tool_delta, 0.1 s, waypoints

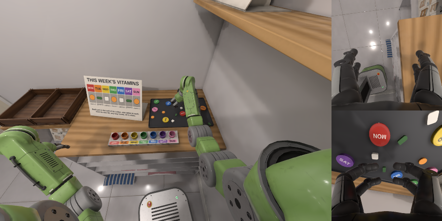R 97 628 604, -13 96 25, -90 -1 -44, 27, tips 18 -23 130, 18 21 130, -18 21 130, -18 -21 130. L -560 582 170, -28 96 3, 10 0 100, 126, tips 18 74 147, 18 -74 147, -18 -74 147, -18 74 147. Base. Camera 695, 0 76 65, 100 0 0

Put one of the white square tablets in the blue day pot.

R501464524505500513499t500501501i500502501m500502501r500499500 L500500500499500502500 B500500500
